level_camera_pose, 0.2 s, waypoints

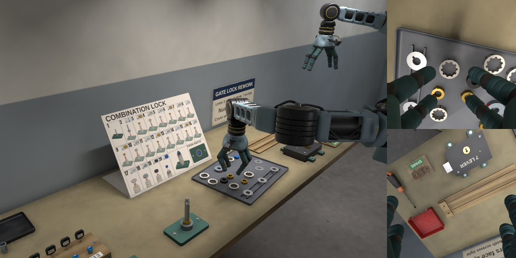R 552 281 1378, 0 100 0, -95 0 -30, 112, tips 19 -66 131, 19 66 131, -19 66 131, -19 -66 131. L 153 566 991, 0 100 -1, -89 1 45, 34, tips 19 26 131, 19 -25 131, -19 -25 131, -19 25 131. Base. Camera 660, 1 39 92, 100 -2 0
R638570594500600500405500470112t500500500i500500500m500500500r500500500 L538642498500600499411501545034t500500500i500500500m500500500r500500500 B500500500

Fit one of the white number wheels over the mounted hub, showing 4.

L551649513501600500418501557034
